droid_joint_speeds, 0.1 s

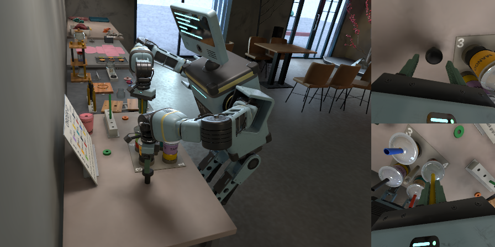R joints 139 23 -100 108 -70 84 33, 424 -57 226, -1 0 -100, 75 -66 -1, 12. L joints 128 44 -112 113 93 -74 47, 460 202 98, 0 0 -100, -33 -94 1, 68. Torso joints 411. Base. Camera 715 1095 784, -37 -81 -46, -93 37 10

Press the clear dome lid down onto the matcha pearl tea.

[-0.27, -0.02, -0.18, 0.08, -0.34, -0.22, 0.10, 0.92, 0.00, 0.00, 0.00, 0.00, 0.00, 0.00, 0.00, 0.38, -0.002, 0.000, 0.000, 0.00]
